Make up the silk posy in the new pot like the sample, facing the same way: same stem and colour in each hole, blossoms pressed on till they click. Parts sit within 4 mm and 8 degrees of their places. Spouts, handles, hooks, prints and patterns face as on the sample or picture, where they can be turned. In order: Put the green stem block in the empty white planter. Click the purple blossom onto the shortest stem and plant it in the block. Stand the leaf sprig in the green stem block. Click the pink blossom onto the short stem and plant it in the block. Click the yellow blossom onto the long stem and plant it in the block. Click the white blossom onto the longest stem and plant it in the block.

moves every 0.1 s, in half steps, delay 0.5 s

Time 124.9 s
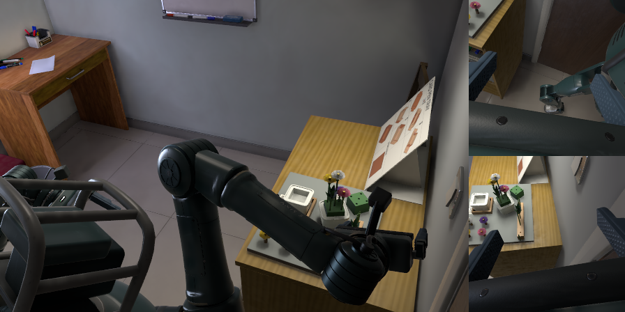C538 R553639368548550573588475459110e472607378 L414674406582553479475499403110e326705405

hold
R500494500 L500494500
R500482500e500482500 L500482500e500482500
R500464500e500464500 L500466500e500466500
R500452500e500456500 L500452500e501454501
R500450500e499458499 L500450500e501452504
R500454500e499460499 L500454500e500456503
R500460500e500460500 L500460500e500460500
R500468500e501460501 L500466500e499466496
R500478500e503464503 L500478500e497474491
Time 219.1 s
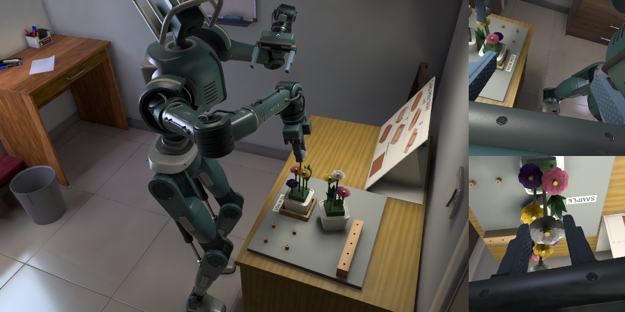C538 R535697492519598494532499595037e477635438 L516656560468553422407499538110e527687647

R500502500
hold
hold
R500500500500500500513
hold
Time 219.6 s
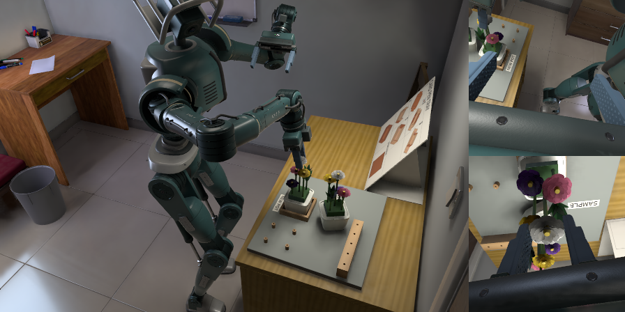C538 R536703492518598494532500595037e478638438 L516656559468553422407499538110e527687647

hold
hold
hold
hold
R500488500
R500478500500500500520
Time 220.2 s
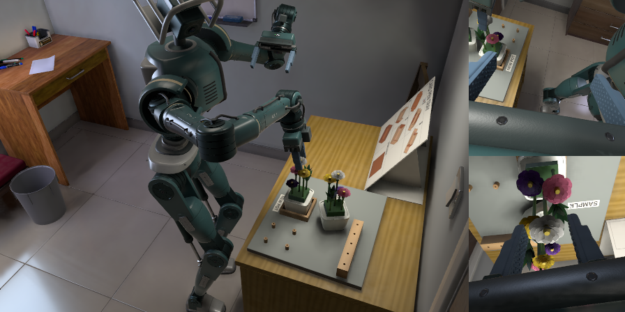C538 R535703492519598494532500595048e478638438 L516656559468553422407499538110e527687647

R500468500
R497462500
R486448505500500497500
R474438508498500496500
R457434513498500493500e474466501
R445436519496500492500
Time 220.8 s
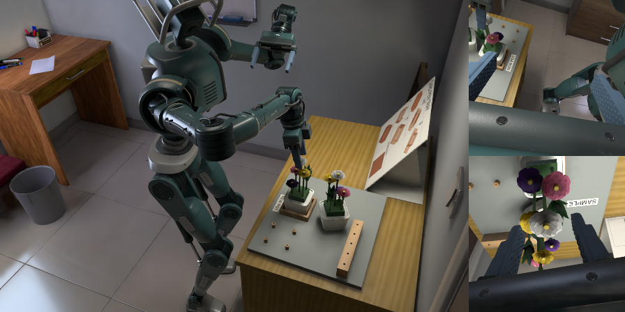C538 R535700492519598494532499595060e478637438 L516656559468553422407499538110e527687647

R441446521496500492500
R447462520496500492500
R462484514498500493500
R477502507
R489506504
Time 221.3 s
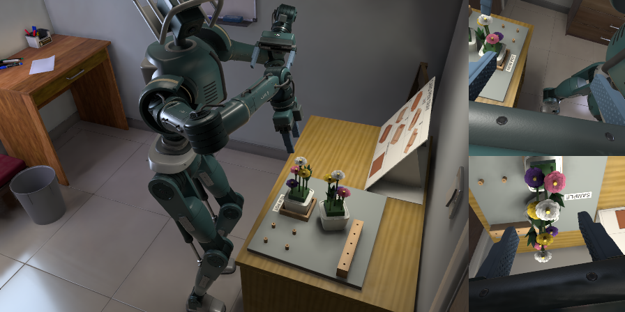C538 R528684494523597493532500595070e473631437 L516656559468553422407499538110e527687647

R496502502
hold
hold
hold
hold
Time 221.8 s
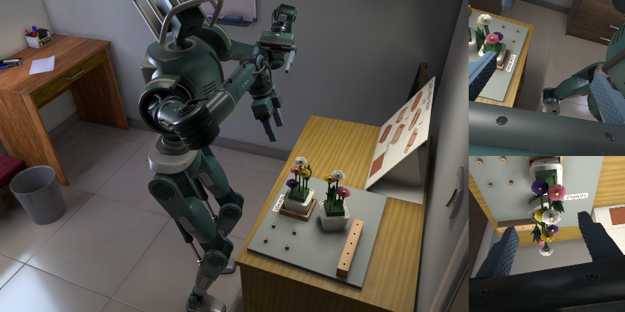C538 R518678498529595490532500595070e468627437 L516656560468553422407499538110e527687647

hold
hold
hold
hold
hold
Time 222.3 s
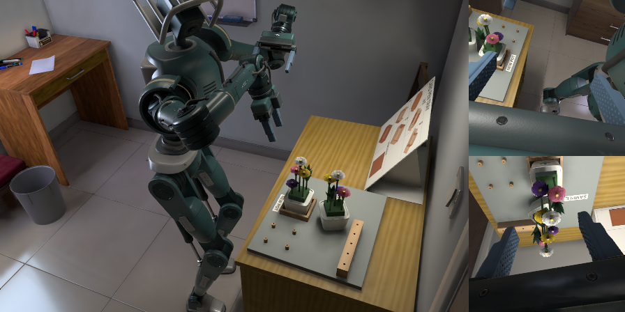C538 R517678498528595491532500595070e468627437 L516656559468553422407499538110e527687647

hold
hold
hold
hold
hold
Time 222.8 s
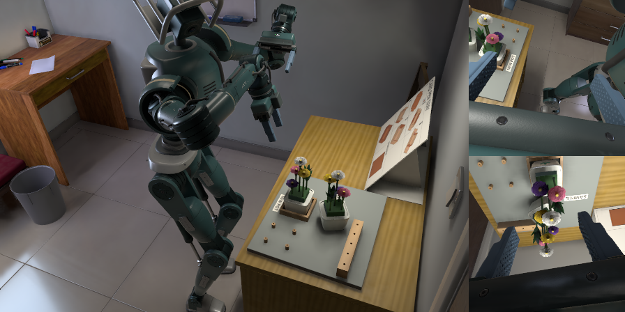C538 R517678498528595491532500595070e468627437 L516656559468553422407499538110e527687647

done
